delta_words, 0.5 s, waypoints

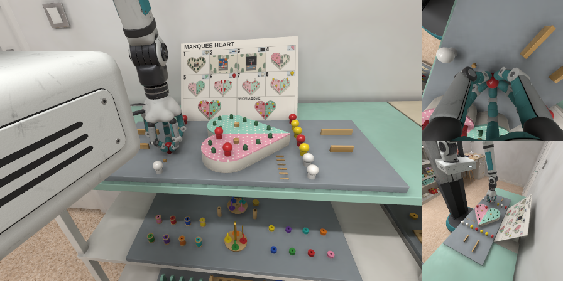R -151 334 544, 0 100 0, 45 0 89, 19, tips 0 -17 146, 17 -5 146, 10 14 146, -10 15 146, -16 -5 146. Base. Camera 1179, -4 52 85, 100 8 0

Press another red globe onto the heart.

R right 2 up 21 away 1 tipaway 0 close 3t500526482i465512470m478471471r521470471l536512470 B500500500
